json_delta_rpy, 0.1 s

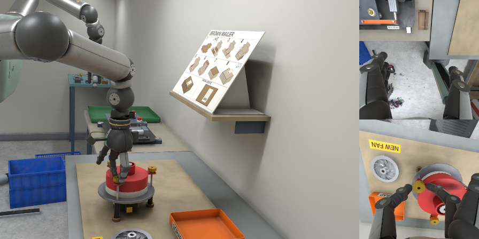R 460 -308 156, 0 -1 -100, -31 95 -1, 29, tips 0 -24 145, 23 102 129, 0 23 146, -23 102 129. L 398 391 323, 0 0 -100, 0 -100 0, 126, tips 0 76 145, 23 -74 147, 0 -74 147, -23 -74 147. Base. Camera 372 -1280 572, 25 94 -23, 97 -24 8

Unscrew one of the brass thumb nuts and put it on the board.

{"right": {"position": {"x": 0.1, "y": 0.0, "z": -0.4}, "rotation": {"roll": 0.0, "pitch": 0.0, "yaw": 0.9}, "grip": 0.18, "thumb": {"thumb_x": 0.0, "thumb_y": 2.5, "thumb_z": 0.0}, "middle": {"middle_x": 0.0, "middle_y": -2.3, "middle_z": 1.1}}}
